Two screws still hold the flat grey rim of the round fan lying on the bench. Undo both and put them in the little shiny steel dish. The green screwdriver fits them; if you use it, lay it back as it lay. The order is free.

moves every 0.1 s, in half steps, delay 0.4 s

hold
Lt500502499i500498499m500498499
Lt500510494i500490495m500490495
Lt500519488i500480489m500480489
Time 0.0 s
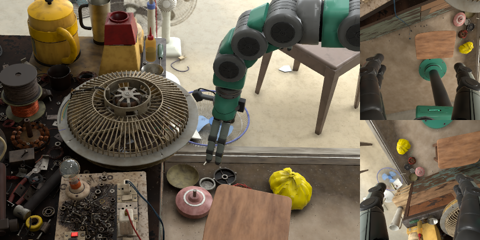C542 R592732601500600500465500406126t500425646i512574647m488574647e642634576 L531733482500600500535500594126t500575645i512426647m488426647e589640468

Lt500523483i500476484m500476484
Lt500518485i500481486m500481486
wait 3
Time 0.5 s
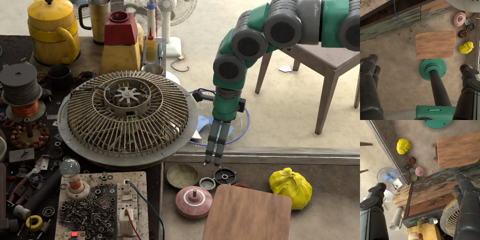C542 R592732601500600500465500406126t500425646i512574647m488574647e642634576 L531733482500600500535500594126t500592635i512409637m488409637e589640468

R498500500500504500500 L498500502t500500501i500501500m500501500
R491506508501518504500t500506500i500494500m500494500 L492502514499498504500t500495504i500506503m500506503
R479514516501540508500t500512500i500489500m500489500 L481504530498494511500i500506503m500506503
R463524529499570514500t500511500i500489500m500489500 L466506555495488519500t500495504i500505503m500505503
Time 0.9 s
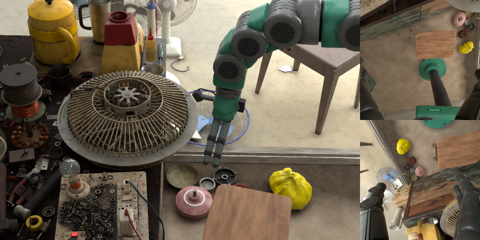C542 R592732601500600500465500406126t500425646i512574647m488574647e642634576 L531733482500600500535500594126t500602626i512400630m488400630e589640468

R450532538496596521500t500509499i500490499m500490499 L451508576495484525500t500496504i500502501m500502501
R444536547493610526500t500507500i500489500m500489500 L444508592495482529500
R442538548491612528500t500506500i500489500m500489500 L442510594496480533500t500499500i500502501m500502501
R443538545485612529500t500506500i500488500m500488500 L439508595498480535500t500496502i500504502m500504502
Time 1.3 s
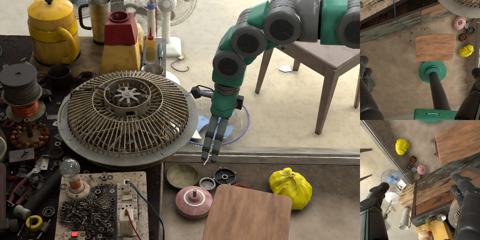C542 R587735604495600501441498419111t500436646i512563647m488563647e640636577 L527734488493600498530504595126t500597629i512407634m488407634e589641474

R443540545481610530500t500506500i500489500m500489500 L439508597498482535500t500498502i500499500m500499500
R443540545475610529500t500507500i500496500m500496500 L439510597501482536500i500499499m500499499
R444540547471608532500t500508500i500495500m500495500 L439512595501482536500i500498499m500498499
R441538546467608533500t500509500 L439510595503484536500
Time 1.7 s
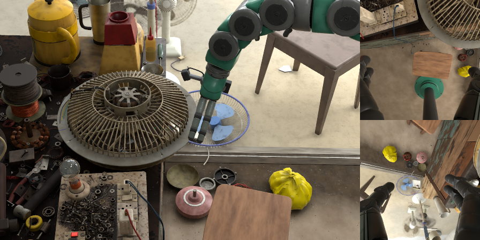C542 R575742614479598504403480484090t500443646i512551647m488551647e636642581 L515736506474596492515512598126t500594632i512409635m488409635e590647491

R443540545462606534500t500499500 L439512599503484536500
R443540545458604534500t500509499i500489499m500489499 L439512597505486538500
R446540547454602535500t500501500i500499500m500499500 L441512597505486538500e479584553
R445538545452598536500t500504500 L440512595507488537500e477580559
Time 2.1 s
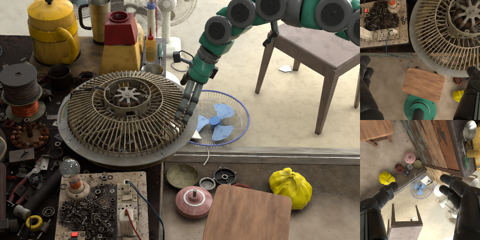C542 R563750624463593507427466560074t500452646i512544647m488544647e631650587 L502737526454588487500515599126t500593634i512408635m488408635e589659507

R445540545448594536500 L441512597507488537500e476578568
R447540543445588535500 L441510588509490535500e478580569
R447538545444584535500 L444512582506490533500e481584571
R445538543440582536500 L444520559505492528500e476590555
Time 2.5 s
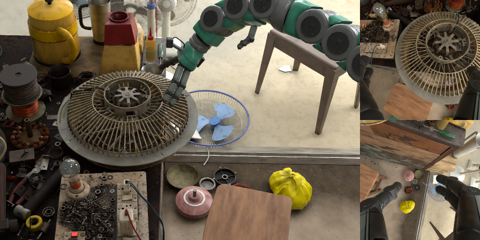C542 R551757633448585511494484598067t500456646i512540647m488540647e627659596 L490740546436575483486510598126t500593634i512408635m488408635e584677518

R443540545434582537500 L444530537504496520500e470596536
R441542544439574534500 L443534509
R437548544448560526500 L447538498
R433546543461544518500 L455534490
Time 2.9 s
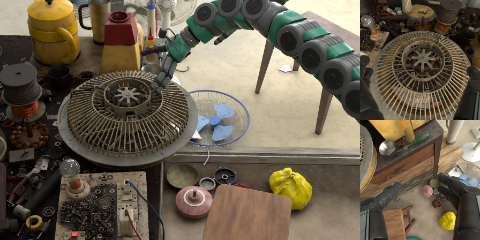C542 R539765642436576513550528582067t500457646i512541647m488541647e623670607 L478743561424561480477502597126t500593634i512408635m488408635e578695532

R429548544470532512500 L468522494
R425546543477526508500 L483514495
R424550539479522508500 L491504496
R421546535479522508500
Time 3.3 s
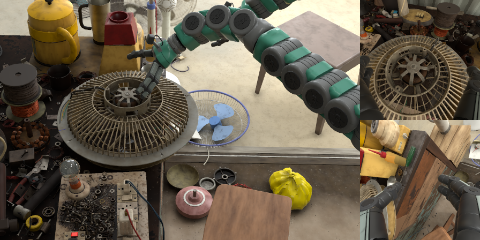C542 R526774651429569515568563537067t500457646i512542647m488542647e617684616 L468750562421559481476500597126t500593634i512408635m488408635e571712535

R421548535477522508500
R434542529481518508500 L500500500
R452530525487514508500
R472516513
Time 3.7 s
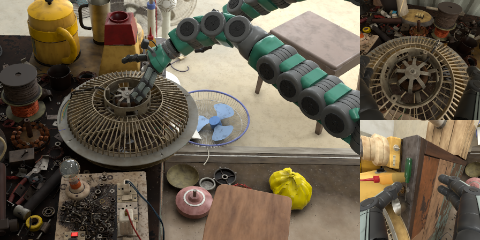C542 R511783659429569515570570514067t500457646i512542647m488542647e606701621 L466752561421558481476500597126t500593634i512408635m488408635e570715535

R489510504
R498500502500502502500
R500500502 L500498500
hold
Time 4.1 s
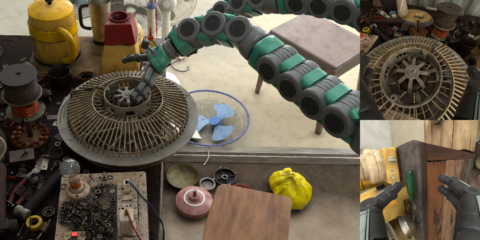C542 R501790664428568515569573500067t500457646i512542647m488542647e600716623 L466752562421558481477500597126t500593634i512408635m488408635e570715535

hold
R500500500 L500502500
hold
L500502500
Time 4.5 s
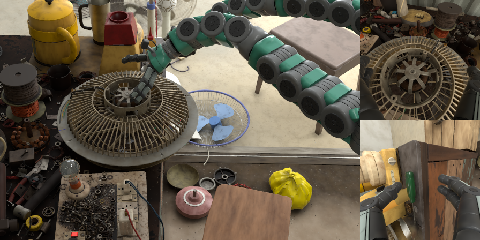C542 R501790664428567516568573500067t500457646i512542647m488542647e600716623 L466751561421558481476500597126t500593634i512408635m488408635e570715535

hold
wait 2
R489504494500498498500t500498500i500502500m500502500 L498504490501500494500
R477508486499496496500 L499510482504500487500t500496503i500503502m500503502
R464514480499494494500i500502500m500502500 L500522480505498483500t500494505i500505504m500505504
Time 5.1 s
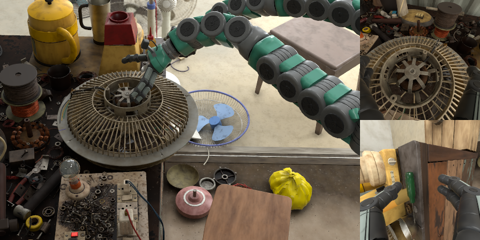C542 R501790664428567516568573500067t500457646i512542647m488542647e600716623 L466752561421558481476500597126t500593634i512408635m488408635e570715535

R459516477497494494500 L503532483503500485500t500494505i500505504m500505504e488500490
R461524477497496494500 L502542489502500491500t500495504i500505504m500505504e492502489
R468522482 L501542494501500496500t500496502i500502501m500502501e494504491
R479528488 L502532502t500498500i500503502m500503502
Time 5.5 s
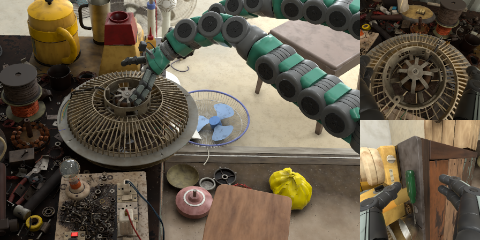C542 R496792662430570513571571501071t500455646i512543647m488543647e597721622 L466755559426565482476500597126t500589637i512411637m488411637e568714533

R486526490 L500520500t500494503i500503502m500503502
R491524494 L500510500i500505503m500505503
R495520497e503524506 Lt500497502i500505503m500505503
R502516500 Lt500503498i500505503m500505503
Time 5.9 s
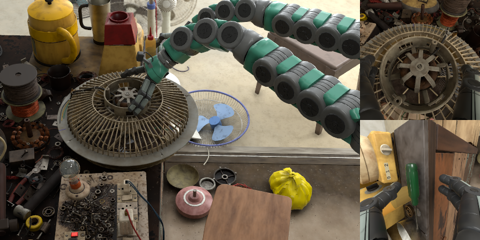C542 R490796659431572511572569501071t500455646i512543647m488543647e592735619 L466762557428567482476500597126t500584640i512414639m488414639e567715532

R509510502 Li500504503m500499500
R510506498 Li500504503
R509496502 Li500505503
R510500500 Li500502501
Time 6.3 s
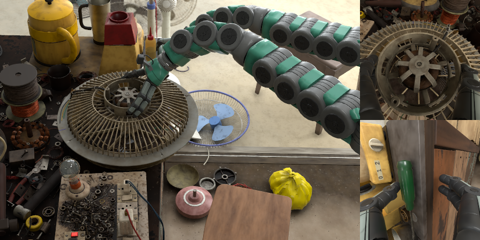C542 R489800658431571511572570501071t500455646i512544647m488544647e592740619 L466763557428567482476500597126t500582641i512419643m488418642e567715531

R510500500 Lt500490505i500510504m500510505
R508500500 Lt500479508i500520506m500520507
R508500500 Lt500470509i500528507m500527508
R508500500 L498502500t500473508i500528507
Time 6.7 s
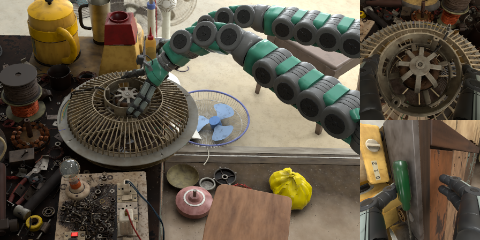C542 R492800658430571511572570501071t500455646i512544647m488544647e593734620 L466763557428567482476500597126t500585640i512421644m488417642e567715531

Li500528507
R502498500 Li500529507
hold
hold
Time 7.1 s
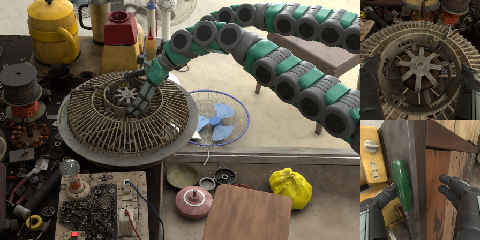C542 R493801658431571511572570501071t500455646i512544647m488544647e594731621 L466763557428567482476499597126t500576643i512424645m488424644e567715531

hold
R496496499
R492492500500498498500t500502500i500497500m500497500
R492484500502494498500t500505500i500495500m500495500
R496478503504492497500
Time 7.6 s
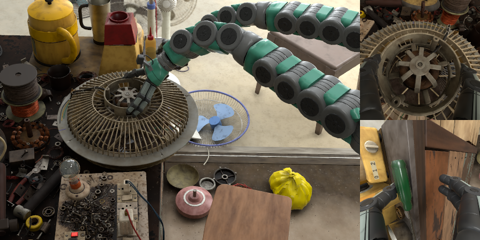C542 R493800658431571511572570501071t500455646i512544647m488544647e594731621 L466763557428567482476499597126t500578642i512424645m488424644e567715531

R498474502505488495500t500505500i500495500m500495500
R496470503505486495500t500505500i500495500m500495500
R494476503504490497500t500505500i500495500m500495500
R494486501502496500500t500505500i500495500m500495500
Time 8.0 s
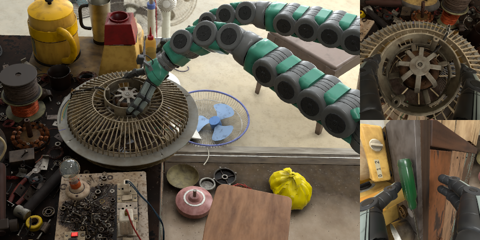C542 R492797658431572510573569504064t500459646i512540647m488540647e593732621 L466763557428567483476499597126t500578643i512424645m488424644e567714531

R496494499502498500500t500505500i500495500m500495500
Rt500505500i500495500m500495500
Rt500506500i500495500m500495500 Li500530507m500520506
Rt500506500i500495500m500495500
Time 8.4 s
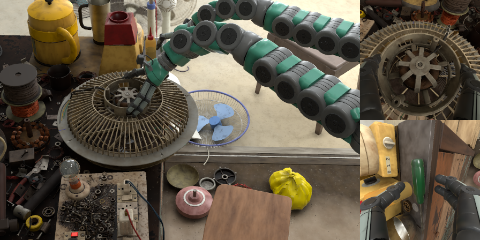C542 R491792658433574507574566511053t500464646i512535647m488535647e593737621 L466763557428567483476499597126t500577643i512424645m488424644e567714531

Rt500506500i500494500m500494500
Rt500506500i500495500m500495500
Rt500506500i500495500m500495500
Rt500506500i500495500m500495500
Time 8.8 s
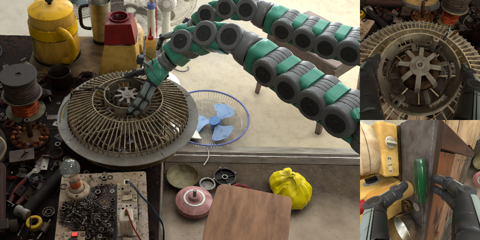C542 R491792658433574507574566512041t500471646i512529647m488529647e593738621 L466763557428567483476499597126t500577643i512424645m488424644e567714531

Rt500506500i500494500m500494500
Rt500506500i500495500m500495500 Lt500476507i500531507
Rt500506500i500499500m500494500
Rt500506500m500499500
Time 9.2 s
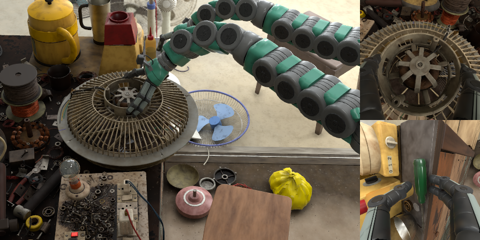C542 R491792658433574507574566512028t500478646i512523647m488523647e593739621 L466763557428567483476499597126t500577643i512424645m488424644e567714531

Rt500504498i500495498m500496498
Rt500505497i500493497m500493497 L500502502
Rt500507497i500490498m500491497 L500498502
Rt500508497i500491498m500491498 L500496502
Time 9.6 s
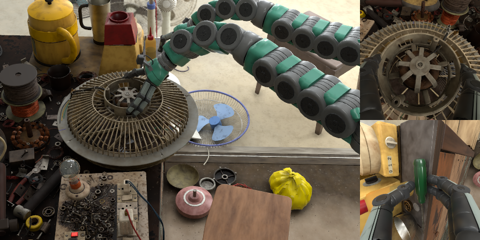C542 R491792658433574507574566512020t500483646i512521647m488520648e593738621 L466763557428567483476499597126t500578642i512424645m488424644e567714531

Rt500509497i500491498m500491498 L500494502
Ri500490497m500490497
Rt500510496i500489497m500489497 L500494502t500477507i500532507m500519506
hold
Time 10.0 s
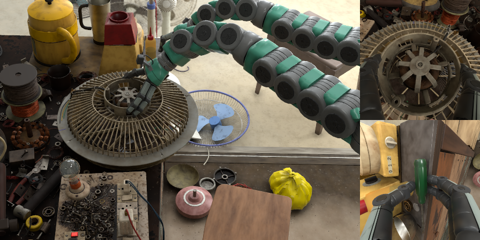C542 R492792658433574507574566512018t500484645i512520647m488519647e593738621 L466763557428567483475499597126t500577642i512424645m488424644e567714531

Rt500511495i500488496m500488496
hold
R498498498t500513495i500487496m500487496 L503494504498508500500
L506494501498514500500
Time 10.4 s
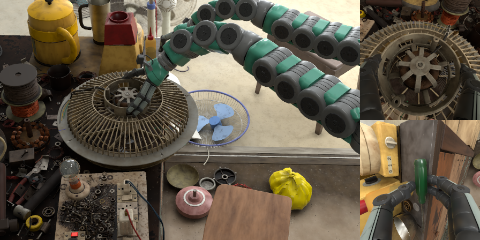C542 R492792658433574507574566512018t500485645i512520647m488519647e593738621 L466763557428567483475499597126t500578642i512425645m488424644e567714531

R498496498t500514494i500485495m500485495e500486502 L512494498496524499500e509436460
R500492500e500476502 L517494495496534499500e512432445
R500488500 L520496488496540499500e518424444
R500490500 L522496486496540499500
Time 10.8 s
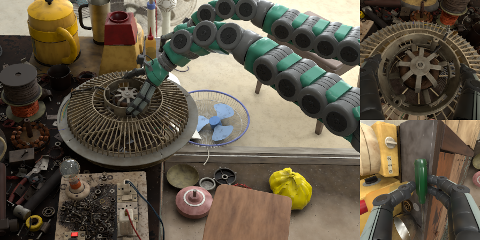C542 R492792658433574507574566512017t500485645i512520647m488519647e593738621 L466763557427567485479498598126t500578642i512425646m488425644e567709529

R500488500 L522498486496542499500m500516505
R502486500 L520498486496542499500
R502484502 L518498486496542499500
R503484504 L516496489494540499500
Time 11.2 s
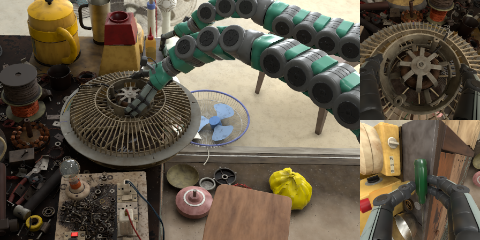C542 R492790658433574507574566512017t500485645i512519647m488519647e593735622 L469762556425566501499498600126t500579642i512427646m488426645e570697520

R502490502 L514496489494534499500
R502494500 L513496493496528501500
hold
R500500500 L504498499494510501500
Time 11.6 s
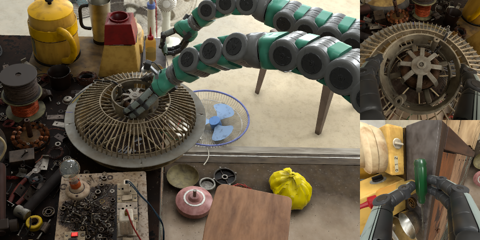C542 R492787658433574507574566512017t500485645i512519647m488518647e593730622 L473762554428566519524498597126t500580642i512427646m488426645e571687512

hold
hold
R511492502499494504500 L504496497496510501500
R523484506495486507500 L504496497496516501500
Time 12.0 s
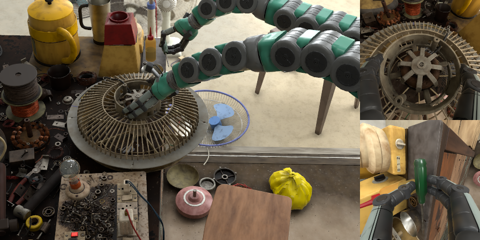C542 R492787658433574507574566512017t500485645i512519647m488518647e593729622 L474762554430567527534498594126t500580642i512427646m488426645e570684509

R541474511494478509500 L503496495494524503500t500474508m500514505
R544468508492472514500e549458554 L503494495494528503500
R549464511493470516500e553466557 L505496495496530503500
R550458507493468520500 L505496495496532503500
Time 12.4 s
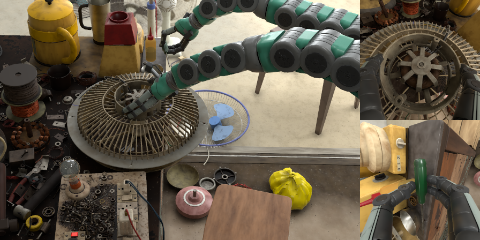C542 R495785658430572502571569515017t500485645i512519647m488518647e596724625 L474762554433567531540498592126t500580642i512427646m488426645e569684507

R556458506496466521500 L505498495496534503500
R553460480501462524500 L503498493496536503500
R549460458509460527500 L502498491497540505500
R543462437516460530500 L505498493497542505500
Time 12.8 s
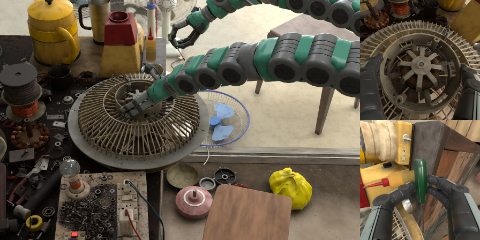C542 R505778660423562485558577526017t500485645i512519647m488518647e608716636 L475762553440567543556498583126t500580642i512427646m488426645e567686498

R539464426520460531500e540474499 L505498493497542505500
R536464422520462533500e535480491 L503498495497542505500
R538468422520464533500 L501498496499542504500
R537468418521466537500 L500498492499540504500
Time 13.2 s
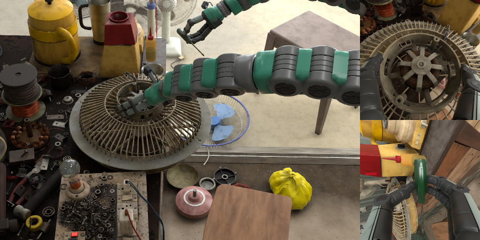C542 R514770650419549469533583545017t500485645i512519647m488518647e618709641 L476762552451567556574498567126t500580642i512427646m488426645e565691493

R537468418523468538500 L503498493499542504500m500513504
R538468420523470538500t500515494m500485494 L501498494499542504500
R535466418522470541500 L501496494499542506500
R536466420522474543500 L501498494499540504500
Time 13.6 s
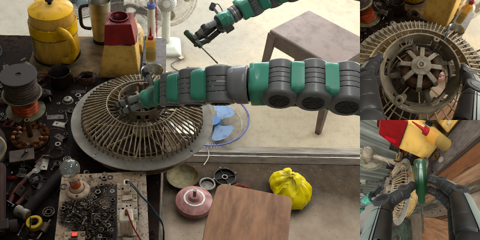C542 R521764636417537458506580560017t500485645i512519647m488518647e625704637 L477762551465567565587498549126t500580642i512427646m488426645e561699491

R535466418523476545500 L502498498499540504500
R537468418523478545500e503504453 L499498496499536504500
R535466418523480545500 L502500498501528506500
R535472418521484547500
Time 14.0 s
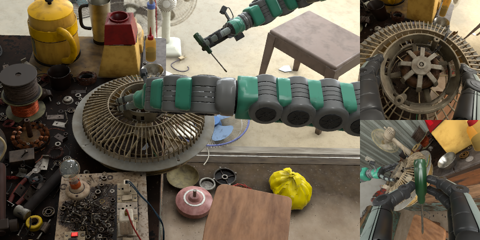C542 R529758620417522449474565572017t500484645i512518647m488518646e627701628 L478762551482567572597498526126t500580642i512427646m488426645e552709488

R533466418521486549500 L499500496501510504500
R535468418521488549500e487506452
R535468418521490549500e484500466
R528472421519492547500e481500477 Lt500473508m500511504
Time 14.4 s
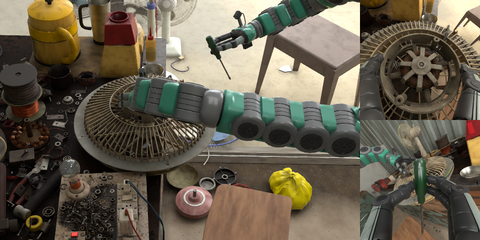C542 R536751604418506443449540577017t500484645i512518646m488518646e626700616 L479762551493567574599499510126t500580642i512427646m488426645e544717483

R520482425516494542500e481506483
R502496436509496529500e478514492
R485514452505498515500e476520501
R478516468e479520506
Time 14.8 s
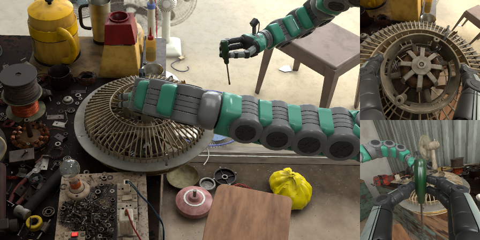C542 R544745588422490439438508578017t500484645i512518646m488518646e623700607 L479762551494567574600498510126t500580642i512427646m488426645e543717482

R482514479e485514507
R490508490
hold
hold
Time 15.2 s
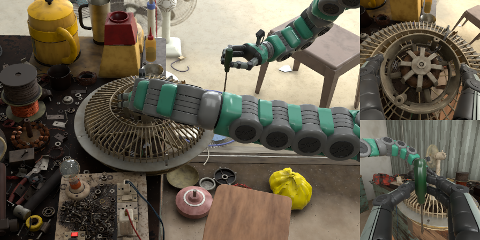C542 R542746577425482437436496577017t500484646i512518646m488518646e619703606 L479762551494567574600498510126t500580642i512427646m488426645e543717482

hold
Lt500485506i500516505m500506502
Lt500499501i500501501m500501501
Lt500501500i500499500m500499500
Lt500501500i500499500m500499500
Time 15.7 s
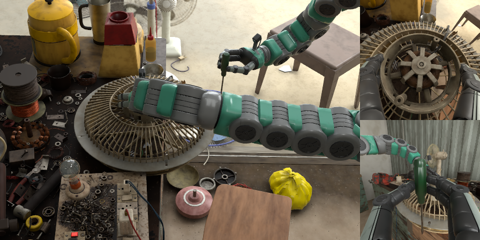C542 R541747576425482437436496577017t500484646i512518646m488518646e618704607 L479762551494567574600498510126t500580642i512427646m488426645e543717482

Lt500501500i500498499m500498500
Lt500501500i500498499m500498500
Lt500503498i500493496m500493497
Lt500506495i500489493m500490494
Lt500505496m500492495
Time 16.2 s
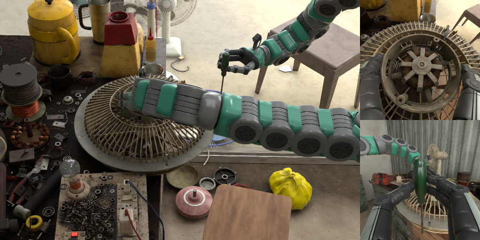C542 R541747576425482437436496577017t500484646i512518646m488518646e618704607 L478762551494567574600499508126t500584641i512425646m488423645e543718482

Lt500502498i500495496m500496496
Lt500499501i500498499m500499499
Lt500498502
Lt500498501
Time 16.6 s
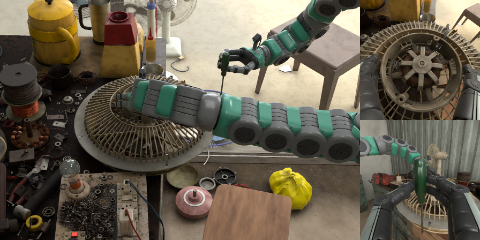C542 R541747576425482437436496577017t500484646i512518646m488518646e618704607 L478762550495567574600500507126t500589637i512416640m488415640e543718481

hold
Lt500499500
hold
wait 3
L500498500
